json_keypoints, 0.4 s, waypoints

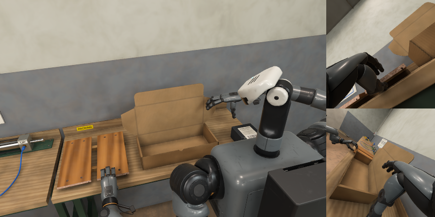R 563 -128 1056, 13 35 -93, 32 87 38, 96, tips 17 -29 114, 31 122 113, 6 123 115, -20 123 111. L 444 468 897, 93 -1 -36, -36 0 -93, 32, tips 17 -22 123, 26 -71 125, 6 -71 124, -15 -72 121. Base. Camera -367 383 1688, 85 -19 -50, -24 -97 -5
{"right": {"points": [547.2, -170.9, 1166.9, 544.5, -179.0, 1033.8, 581.1, -78.0, 1077.6], "thumb": [16.7, -29.5, 113.8], "index": [30.8, 121.7, 113.5], "middle": [5.6, 122.5, 114.9], "ring": [-19.6, 122.7, 110.9]}, "left": {"points": [332.0, 469.0, 939.9, 434.4, 467.8, 872.3, 453.2, 467.7, 920.8], "thumb": [17.1, -22.3, 123.2], "index": [25.7, -70.6, 124.8], "middle": [5.6, -71.2, 124.2], "ring": [-14.8, -71.5, 121.1]}, "base": [0.0, 0.0, 0.000]}

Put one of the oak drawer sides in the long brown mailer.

{"right": {"points": [547.4, -171.0, 1166.8, 544.6, -179.0, 1033.8, 581.2, -78.0, 1077.5], "thumb": [16.8, -29.7, 113.7], "index": [30.9, 121.0, 113.0], "middle": [5.6, 122.6, 115.2], "ring": [-19.7, 123.1, 110.7]}, "left": {"points": [358.4, 469.0, 939.2, 461.0, 467.8, 871.9, 479.5, 467.7, 919.8], "thumb": [17.1, -21.8, 123.7], "index": [25.8, -70.8, 124.9], "middle": [5.6, -70.8, 124.7], "ring": [-14.9, -72.2, 121.1]}}
